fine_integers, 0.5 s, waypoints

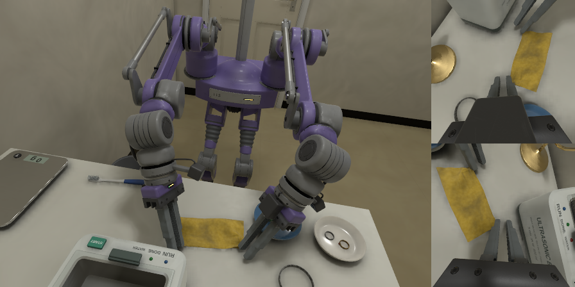R 791 -46 821, 43 31 -85, 89 -32 33, 13. L 769 100 818, 34 -41 -85, -85 -53 -8, 13. Camera 1046 46 1299, -78 -9 -62, -16 98 7
79058,-4584,82130,23964,18175,8578,1318,76860,10006,81782,24676,-14064,7640,1318

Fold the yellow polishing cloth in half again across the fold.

75129,-8436,86362,26090,15946,7808,0,75561,8592,84990,26549,-11343,7664,3393
